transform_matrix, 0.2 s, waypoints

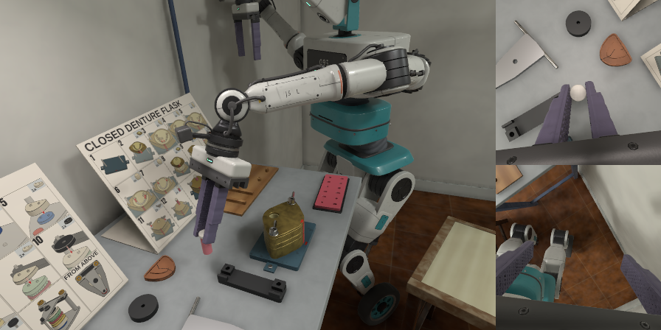R 310 -230 335, 0 0 -100, 0 -100 0, 128. L 701 363 100, 39 12 -91, 31 -95 0, 21. Base. Camera 786 852 497, -32 -83 -46, -91 41 -9
right matrix: 1.000 0.000 -0.001 0.310 0.000 -1.000 0.000 -0.230 -0.001 0.000 -1.000 0.335; gripper: 0.128
left matrix: 0.868 0.306 0.392 0.701 0.279 -0.952 0.125 0.363 0.411 0.001 -0.912 0.100; gripper: 0.021
base: 0.000 0.000 0.000

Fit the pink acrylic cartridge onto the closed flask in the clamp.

right matrix: 1.000 0.000 0.000 0.310 0.000 -1.000 0.000 -0.230 0.000 0.000 -1.000 0.336
left matrix: 0.872 0.307 0.381 0.654 0.280 -0.952 0.125 0.359 0.401 -0.002 -0.916 0.130; gripper: 0.000
